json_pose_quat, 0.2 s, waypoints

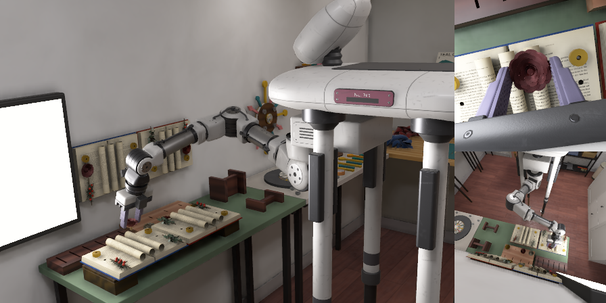R 741 272 137, 34 0 -94, 0 -100 0, 46. Base. Camera -456 1153 723, 64 -73 -25, -76 -65 -5
{"arm": {"position": [0.741, 0.272, 0.137], "rotation": [0.001, 0.985, -0.001, 0.174], "gripper": 0.046}, "base": [0.000, 0.000, 0.000]}

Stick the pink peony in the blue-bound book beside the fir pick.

{"arm": {"position": [0.721, 0.337, 0.137], "rotation": [-0.001, 0.985, 0.000, 0.175], "gripper": 0.043}}
